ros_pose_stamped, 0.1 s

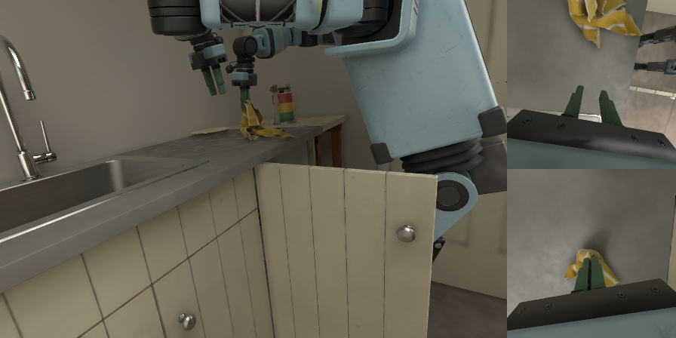R 529 -11 1033, 15 2 -99, 9 -100 0, 3. L 468 203 1093, -2 -20 -98, -99 12 -1, 30. Base. Camera -97 839 1064, 57 -78 -26, -82 -56 -12
right_pose: {position: {x: 0.5294, y: -0.0109, z: 1.0330}, orientation: {x: -0.996, y: -0.046, z: -0.078, w: 0.005}}
right_gripper: {position: 0.0025}
left_pose: {position: {x: 0.4677, y: 0.2032, z: 1.0929}, orientation: {x: 0.661, y: -0.743, z: 0.071, w: 0.075}}
left_gripper: {position: 0.0301}
base: {forward: 0.0000, left: 0.0000, turn_left: 0.000}

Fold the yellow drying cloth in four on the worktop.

right_pose: {position: {x: 0.5508, y: -0.0127, z: 1.0120}, orientation: {x: -0.996, y: -0.046, z: -0.078, w: 0.005}}
right_gripper: {position: 0.0054}
left_pose: {position: {x: 0.4676, y: 0.2032, z: 1.0929}, orientation: {x: 0.661, y: -0.743, z: 0.071, w: 0.075}}
base: {forward: -0.0001, left: 0.0000, turn_left: 0.000}
